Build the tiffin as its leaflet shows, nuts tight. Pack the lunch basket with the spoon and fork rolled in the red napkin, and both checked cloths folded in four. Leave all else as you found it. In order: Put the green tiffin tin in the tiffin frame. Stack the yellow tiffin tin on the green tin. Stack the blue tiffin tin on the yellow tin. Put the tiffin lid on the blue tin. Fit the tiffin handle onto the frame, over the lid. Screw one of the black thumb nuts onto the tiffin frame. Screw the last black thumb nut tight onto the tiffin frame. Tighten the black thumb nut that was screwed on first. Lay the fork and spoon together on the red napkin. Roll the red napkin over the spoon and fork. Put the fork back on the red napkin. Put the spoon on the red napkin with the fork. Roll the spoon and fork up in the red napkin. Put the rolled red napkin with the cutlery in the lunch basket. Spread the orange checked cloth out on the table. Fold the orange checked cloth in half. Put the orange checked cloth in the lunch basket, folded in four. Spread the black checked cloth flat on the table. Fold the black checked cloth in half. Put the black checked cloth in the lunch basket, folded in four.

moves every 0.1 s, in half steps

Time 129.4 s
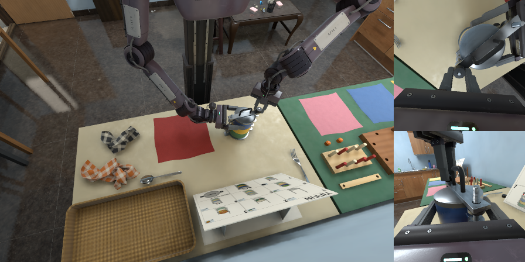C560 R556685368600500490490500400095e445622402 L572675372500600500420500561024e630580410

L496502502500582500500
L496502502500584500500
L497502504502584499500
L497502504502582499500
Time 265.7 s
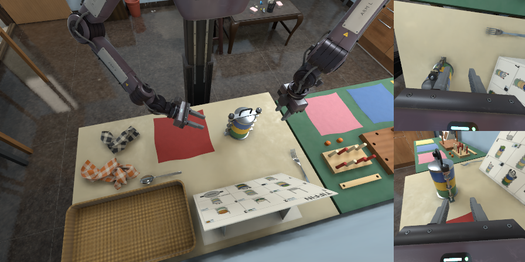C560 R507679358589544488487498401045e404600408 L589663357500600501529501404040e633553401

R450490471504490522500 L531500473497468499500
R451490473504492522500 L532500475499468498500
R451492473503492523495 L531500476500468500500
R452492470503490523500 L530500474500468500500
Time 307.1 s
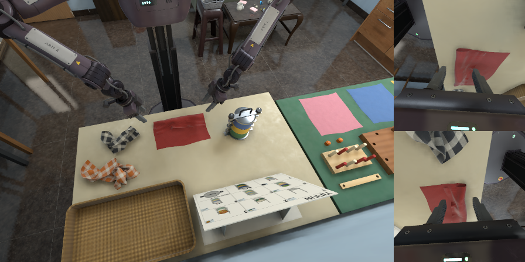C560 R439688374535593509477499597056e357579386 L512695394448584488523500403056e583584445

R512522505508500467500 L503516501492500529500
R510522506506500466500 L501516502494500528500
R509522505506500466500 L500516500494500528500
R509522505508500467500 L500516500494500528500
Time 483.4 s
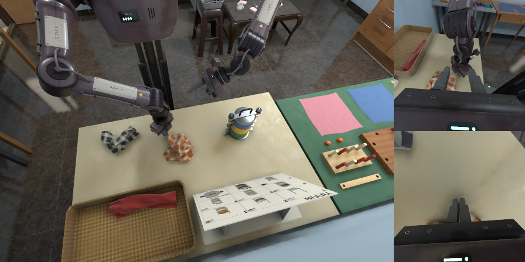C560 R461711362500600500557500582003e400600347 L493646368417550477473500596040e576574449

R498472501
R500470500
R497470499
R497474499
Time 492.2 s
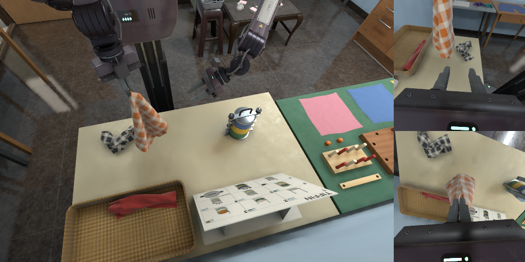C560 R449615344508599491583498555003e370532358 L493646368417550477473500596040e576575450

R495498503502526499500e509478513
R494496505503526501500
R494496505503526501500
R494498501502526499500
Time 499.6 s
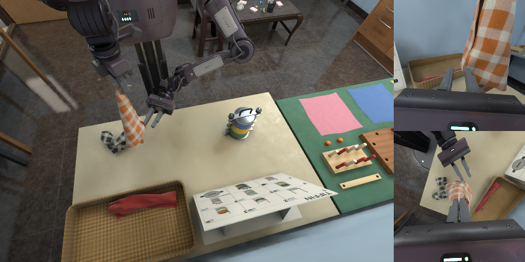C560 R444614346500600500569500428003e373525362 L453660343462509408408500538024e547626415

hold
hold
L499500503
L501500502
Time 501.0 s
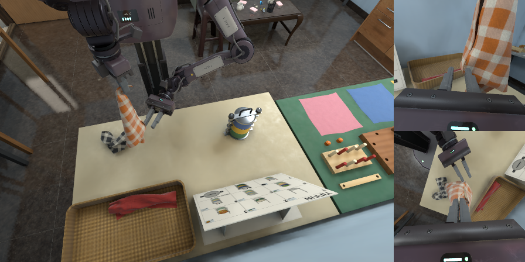C560 R444614346500600500569500428003e373525362 L453661342461509408408500539024e547626414

L495498489
L495498489
L495500489
L495500489
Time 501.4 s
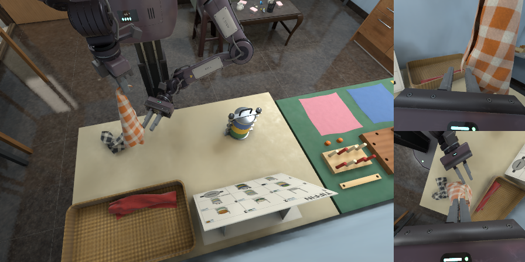C560 R444614346500600500569500428003e373525362 L452661339462509408408500539024e546626413

L495498489
L495498489
L494498492e493498486
L494500492
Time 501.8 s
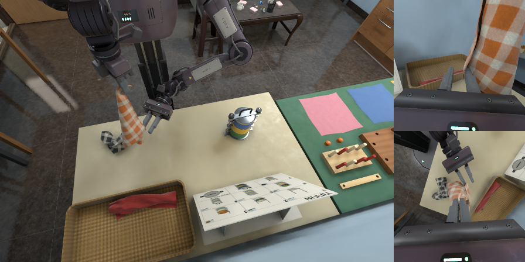C560 R444614346500600500569500428003e373525362 L450661336462509408408500539024e544626411

L496500491
L497498495
hold
hold
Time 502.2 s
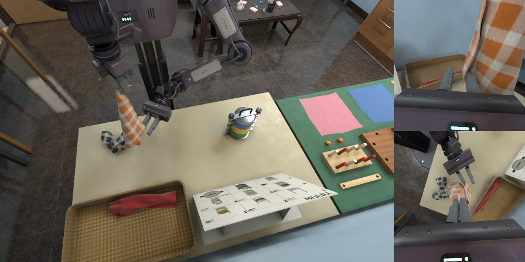C560 R444614346500600500569500428003e372525362 L450661335462509408408500539024e544626410

hold
hold
hold
hold
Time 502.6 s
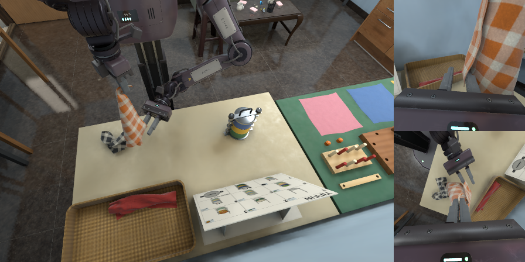C560 R444614346500600500569500428003e372525362 L450661335462509408408500539024e544626410

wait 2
L495498498500500500490
L489498496500500500476
L490498498
hold
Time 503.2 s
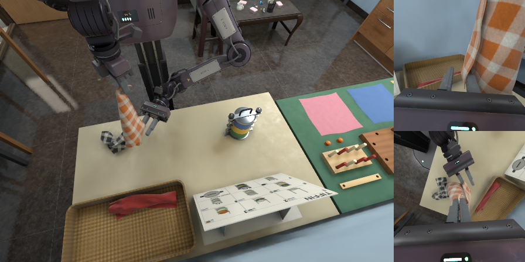C560 R444614346500600500569500428003e373525362 L448661334461509408408500539023e543627410

L499500503
hold
L499498503
hold
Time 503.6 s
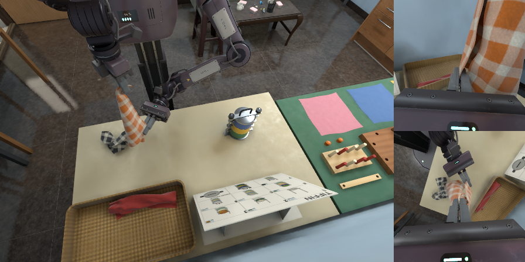C560 R444614346500600500569500428003e372525362 L448661334462509408408500539002e542627410

hold
hold
hold
hold
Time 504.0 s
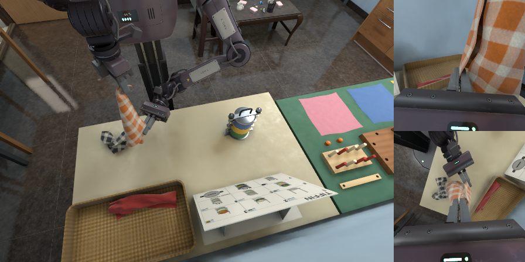C560 R444614346500600500569500428003e372525362 L448661334462509408408500539002e542627410

hold
hold
hold
hold
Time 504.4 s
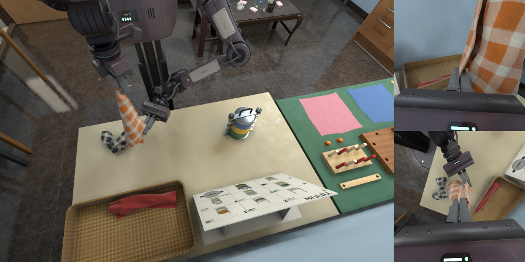C560 R444614346500600500569500428003e372525362 L448661334462509408408500539002e542627410

hold
hold
hold
hold
R500500500500486500500 L509500500504504494500
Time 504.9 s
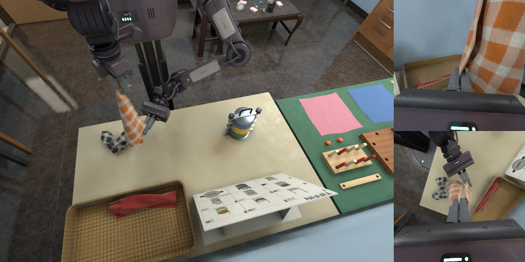C560 R444614346500600500569500428003e372525362 L448661334462509408408500539002e542627410

R503502496498472501500 L517502498508508489500
R505502493498468501500 L522502500510510488500
R507502492500468500500 L526502498512510488500
R505504493500466500500e514492502 L530504497511512486500
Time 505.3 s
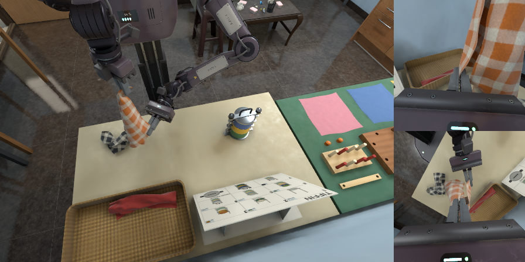C560 R445614344500600500584500445003e374525362 L453661333457519412411505545002e550619410

R505506491500466500500 L531502496509512487500
R504504489500466500500 L532500497510512488500
R505506488500466500500 L534500497512510488500
R505506488500466500500 L536500496512510488500e533448504
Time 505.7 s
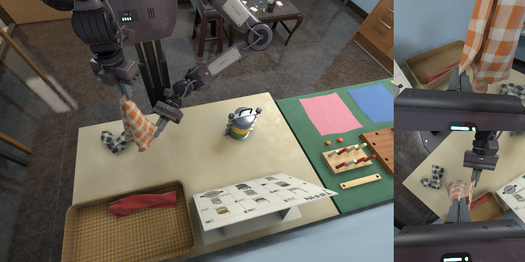C560 R447616342500600500595500469003e377524362 L460662332452531418415509553002e559609411

R505506487500466500500 L538498497510512488500e531446505
R506506486499466498500 L540498496510512488500
R506506486497466499500 L541496498511512486500
R505506484498468501500 L541492498511510486500
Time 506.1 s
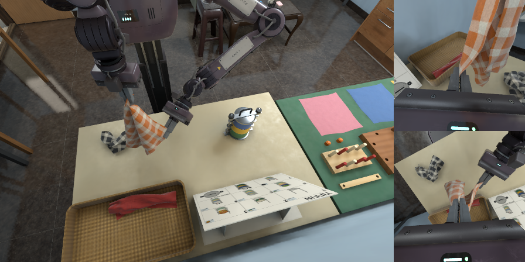C560 R448618338500600500600500495003e380523362 L469662331449541425422512561002e566598414

R507506483500468500500 L542492495512510488500
R507508483500466500500 L542490495512512488500
R507508483500466500500 L543488497511512486500
R507508483500466500500e523496502 L541486498509510487500
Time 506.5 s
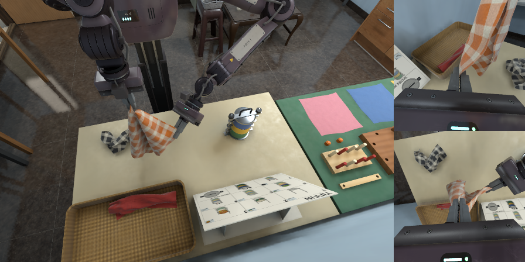C560 R451619334500600500598500521003e384523361 L479660330447553433428514568002e570589418

R505508484499466498500 L540484496510510488500
R507506483499466498500 L538482497512512488500
R506508481500466500500 L538480497512510488500
R506508481500466500500 L537478498511510486500
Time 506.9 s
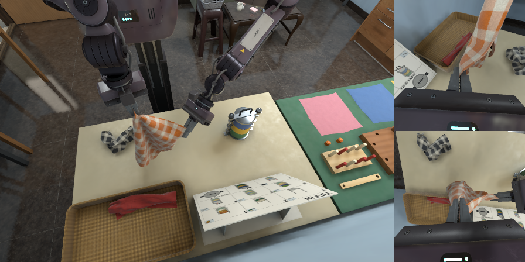C560 R453621329500600500589500546003e388523361 L489656329448563442435515575002e572583420

R506508481500468500500 L537478498511512486500e503470496
R507508483499468498500e520508490 L534476497510510488500e500468491
R505508484499466498500e515516486 L532474497510510488500
R505508482500466500500e516516488 L530472497511512486500
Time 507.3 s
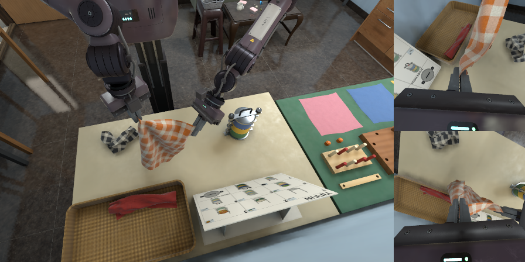C560 R455624325500600500574500567003e391524359 L497651328450572451443515581002e573576420

R505506482498466501500e519516488 L525470497511512486500
R505508484500466500500e518518487 L523472497512510488500
R505508484500466500500e519514488 L523472497512510488500
R505506484500466500500e517514489 L519470497510510488500
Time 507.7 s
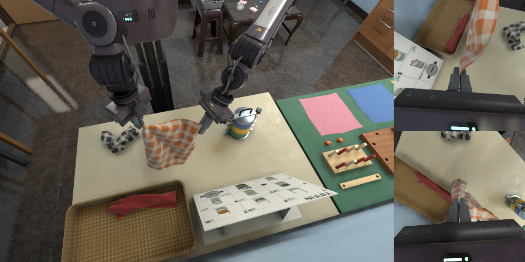C560 R457626321499600500554500584003e394527357 L503645326454580462451513586002e572571417

R505506484499466498500e514518488 L516470497509510487500
R505506487499468498500e516514492 L514472497511512486500
R503506487500468500500e518514491 L512472496512512488500
R503506487500466500500e516518488 L510474497512510488500
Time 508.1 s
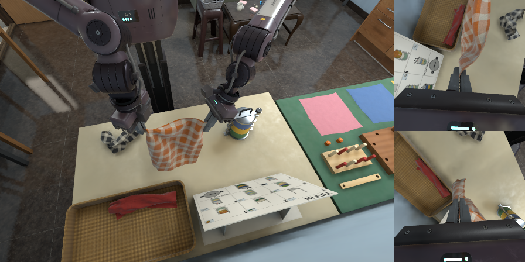C560 R458627317500600500531500595003e397530356 L507639325459587472459510591002e569565411

R505506487500466500500e516514492 L510474497512510488500
R504506489500466500500e517512494 L508476498509512487500
R504504489500466500500e513516491 L505478497509512487500
R502502490499466498500e514514493 L504478498512510488500
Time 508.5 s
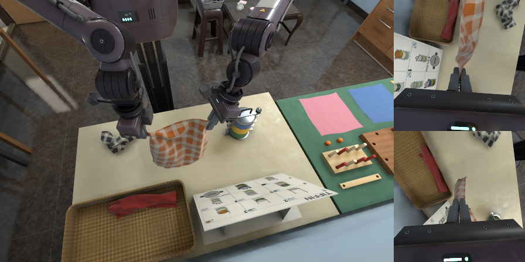C560 R460629314500600500505500600003e399532354 L510634324466592483468506595002e564559405

R501504493500466500500e513512494 L502480499512510488500
R501502493500466500500 L502484499511510486500
R500502496500470500500e512510496 L502486499509510487500
R499500498499482498500 L498490501505506493500
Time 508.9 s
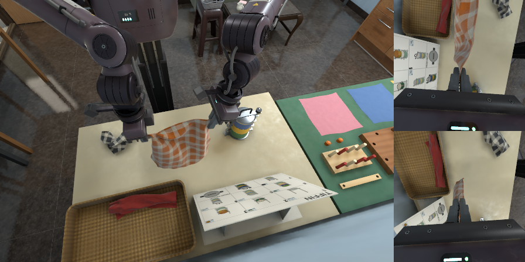C560 R461630312500600500480500598003e401533353 L511630324474596493476501597002e558554397

hold
R497498504500498500500
hold
hold
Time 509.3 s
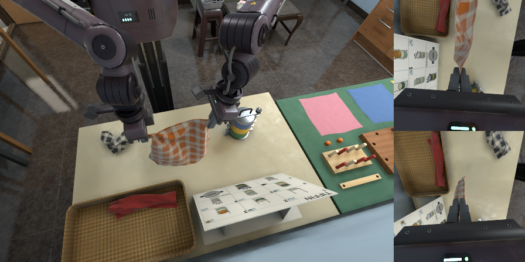C560 R461630312500600500477500597003e400534353 L511630324475597494476500597002e557554397

hold
hold
R497500504
hold
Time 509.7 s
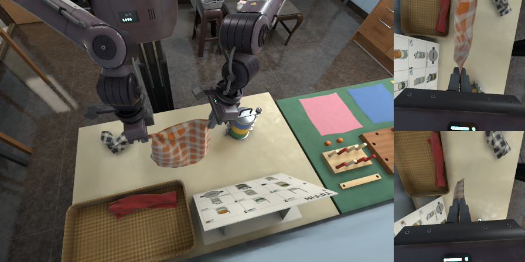C560 R461630311500600500477500597003e400534353 L511630323475597494476500597002e557554397

hold
hold
hold
hold
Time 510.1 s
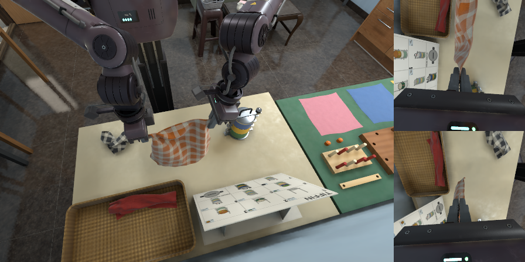C560 R461630312500600500477500597003e400534353 L511630324475597493476500597002e557554397

hold
hold
hold
hold
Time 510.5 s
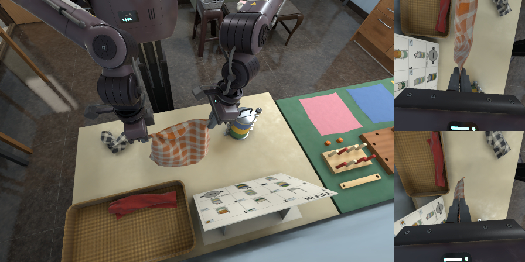C560 R461630312500600500477500597003e400534353 L511630323475597493476500597002e557554397

hold
hold
hold
hold
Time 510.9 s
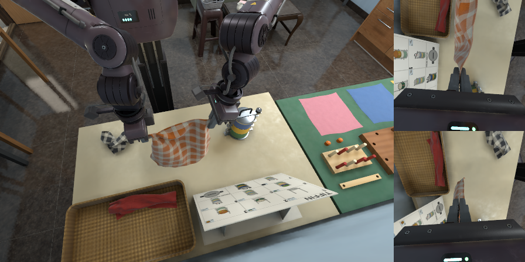C560 R461630312500600500477500597003e400534353 L511630323475597493476500597002e557554397

hold
hold
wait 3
R492520493 L495520494501502497500
R487540482e505534479 L493542486
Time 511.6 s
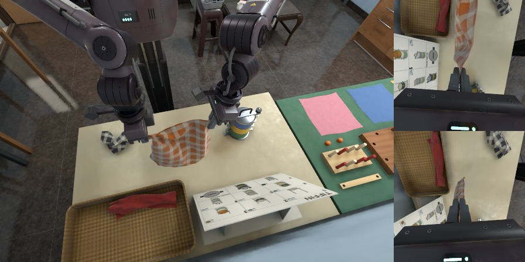C560 R460631311500600500477500597003e401535353 L510631323475597494477500597002e556554396

R484550477e501546475 L492550479502500495500
R484548477e499548476 L491548478502500495500
R483548479497500499500e500548478 L490546480500502496500
R484544486e500542482 L492544488500500496500
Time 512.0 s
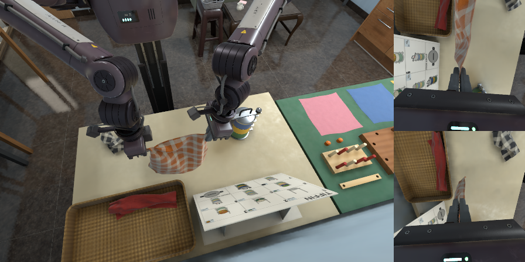C560 R457643305500600500477500597003e400544348 L509643318478598495477499597002e552558389

R487536506496500500500 L493536508497500495500
R490530525495500498500 L491530527496500496500
R490526534495500498500 L492526533494500496500
R490526534495500498500 L492526533495500498500
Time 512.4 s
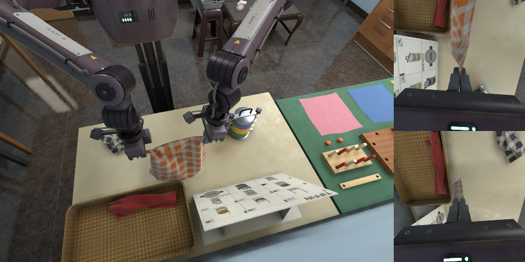C560 R455650309501600497477503597003e395548346 L507651321482598493477503597002e554561390

R491528531495500498500 L492526533496500497500
R493530530495500498500 L491528531496500496500
R493528530495500498500 L491530531496500496500
R491528531495500498500 L492528533495500498500
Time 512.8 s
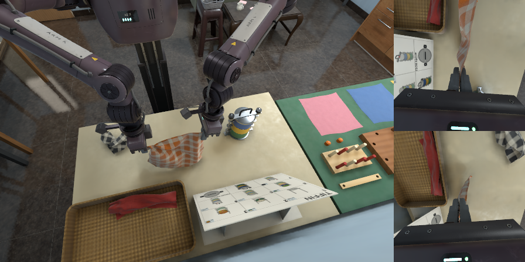C560 R454657315502600493477508597003e392550345 L506657328484598489477507597002e557565393

R489530537496500500500 L490528538495500498500
R489532541496500500500 L490532543496500497500
R488534544495500498500 L489534541496500497500e508512507
R487534542495500498500 L489534541496500497500e504510504
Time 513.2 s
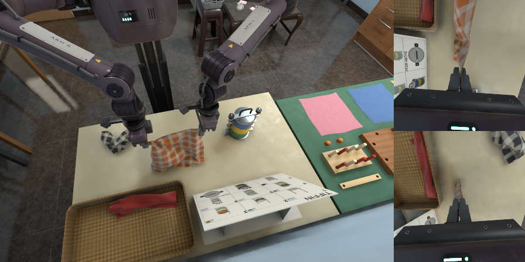C560 R452664324502599489477511597003e390553344 L504664336486598486477511597002e560568396

R487534542 L489534541495500498500
R488536544497498499500e495532494 L489534541495500498500
R489534541495498498500e488538493 L490534543496500497500
R489534541495500498500e492540493 L490534543496500497500
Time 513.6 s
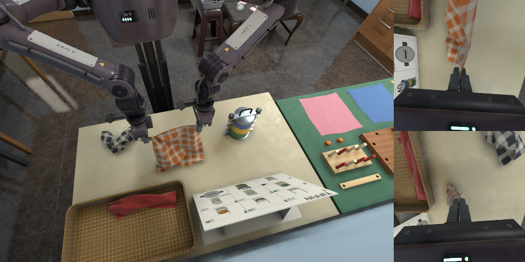C560 R449673332503599486477515596003e388559343 L502673345488598483477514596002e562571399

R489534541495500498500e495540494 L488534544496500497500
R489534541495500498500e493546495 L487534542495502498500
R488534544496500500500e494542496 L489534541495502498500
R487534542496500500500e505530497 L490534543496500497500
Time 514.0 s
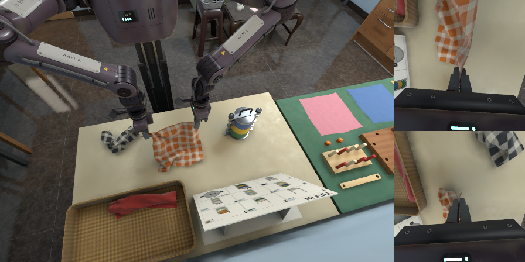C560 R447680341504598482477518596003e386568342 L500681354489597480478518596002e564576401

R489534541495500498500 L490532543496500497500
R490534543 L490532543496500497500
R488532544497500499500 L489532541495500498500
R488530544497500499500 L488528544
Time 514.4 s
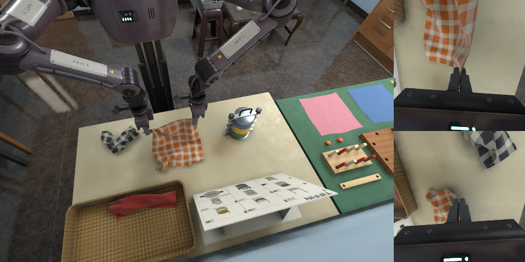C560 R445688351505598479477521595003e388573341 L498688363491597477478521595002e564581402

R490528543497500499500e502536499 L488526544497500499500
R490528543497500499500e493550504 L488528544
R487528542497500499500e497546504 L488528544497500499500e504532518
R487528542497500499500e506536504 L490526543e504534522
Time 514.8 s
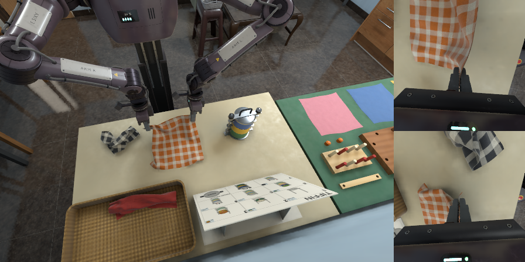C560 R443695360505597478478523595003e388583342 L495695373492597475478522595002e565587405

R488526544497500499500e501542506 L490526543497500499500e505534524
R488526544497500499500e494550510 L490528543e503536528
R488528544497500499500e498544510 L488528544497500499500
R489528541497500499500e507538510 L487526542496500500500e501528524
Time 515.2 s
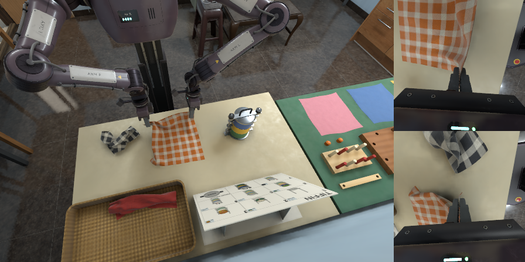C560 R441701369506597476478525594003e388592344 L493701382492596474478524595002e566594410

R489528541497500499500e500544513 L487528542e503532530
R489526541e490548516 L491526540e502528530
R493516526e490530512 L494514525e500516518
hold
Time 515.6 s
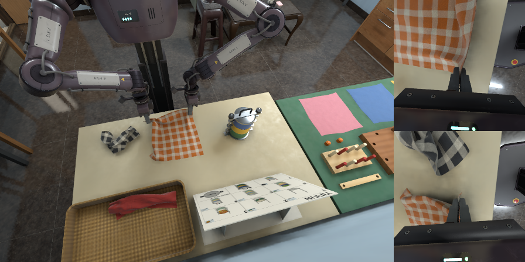C560 R439706377506597475478526594003e388601347 L492706390492596473478525594002e566599416

L498500501
hold
hold
hold
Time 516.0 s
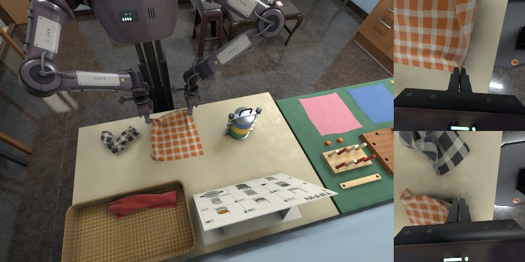C560 R439707377506597475478526594003e388601347 L492706390492596473478525594002e566600416

R499498503
L496498502
hold
L498498501
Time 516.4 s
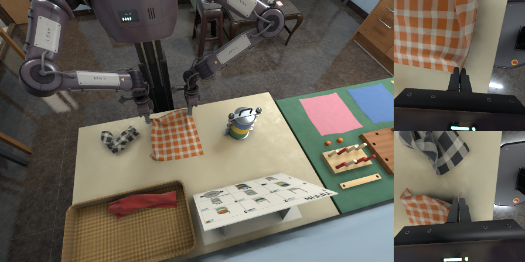C560 R439706377506597475478526594003e388601347 L491706390492596473478525594002e566600416

hold
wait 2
R495506507490500498500 L495506509491500495500e499514512
R489512514482500495500 L495514516483500493500e495526518
R488514517479500495500 L495516522480498492500e489530510
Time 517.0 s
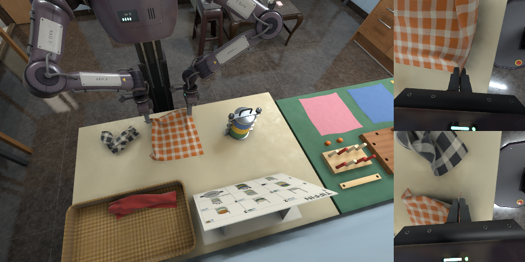C560 R438708378507595469478532592003e389604348 L491708391495594467478531593002e566602418

R487514515480500496500 L495514522479498490500e481534494
R487514515480500496500 L497514521479498490500e470542479
R487514513482498495513 L498514519482498491514e462544472
R491508509489500496500 L498508510488498495500e472530480
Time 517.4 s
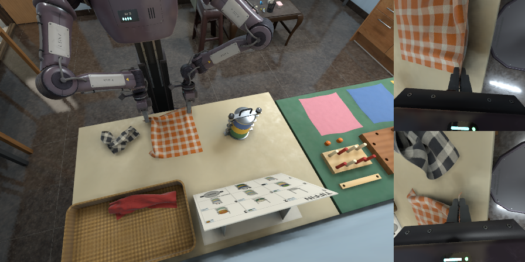C560 R436711381510589456479546586003e393610351 L490711396501589454480545587002e560611415

hold
hold
L498498501
hold
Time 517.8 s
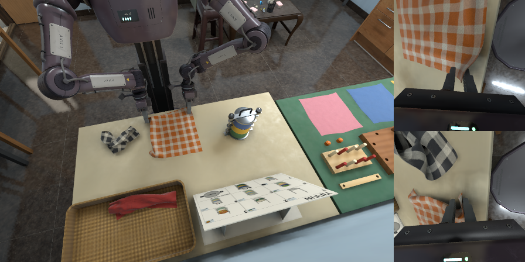C560 R435711381511588454480547586016e392611352 L491711396502588453480547586016e558612413

hold
hold
R494500510 L497498513
R488500517 L497498521e498510510
R488500521 L496498524e499512516
